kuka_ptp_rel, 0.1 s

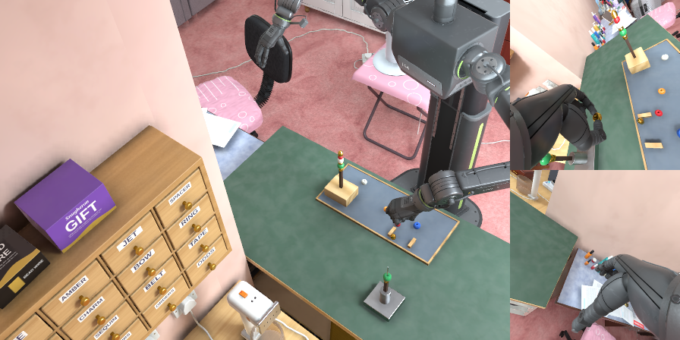R joints -1 108 13 121 89 -61 39, 456 -350 316, 0 0 -100, 100 0 0, 81, tips 13 -10 103, 18 89 104, 3 90 105, -11 90 102, -24 88 86. L joints 62 76 -62 101 99 -58 -28, 507 337 176, 1 1 -100, -69 72 0, 4, tips 15 -27 90, 16 -49 91, 6 -38 54, -8 -36 48, -18 -35 44. Torso joints 769. Base. Camera 1162 920 1433, -26 -60 -76, -83 53 -14

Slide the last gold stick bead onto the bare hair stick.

L: PTP_REL {A1 2.01, A2 -2.95, A3 0.68, A4 -6.19, A5 -0.71, A6 -2.35, A7 -1.00}
L: GRIP(0.0)
